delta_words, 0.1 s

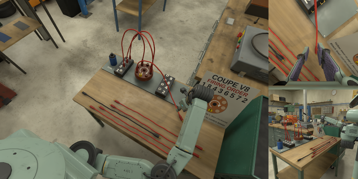R 271 739 297, -5 99 12, 94 1 35, 27. Base. Camera 851, -1 86 51, 100 1 0

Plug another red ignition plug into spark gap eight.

R right 20 down 27 near 14 tipnear 5 ccw 5 tipright 3
